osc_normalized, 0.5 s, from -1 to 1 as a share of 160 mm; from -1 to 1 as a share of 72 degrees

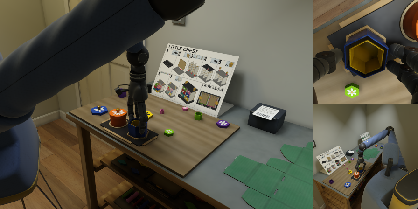R 546 -66 71, 0 1 -100, 4 100 1, 74, tips 0 -49 177, 15 47 178, -15 47 178. Base. Camera 300 -876 545, 33 84 -42, 93 -36 2

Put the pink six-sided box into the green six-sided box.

[0.000, -0.003, 0.050, 0.000, 0.000, 0.000, -0.02, 0.000, 0.000, 0.000, 0.000, 0.000, 0.000, 0.000, 0.000, 0.000, 0.000, 0.000, 0.000]
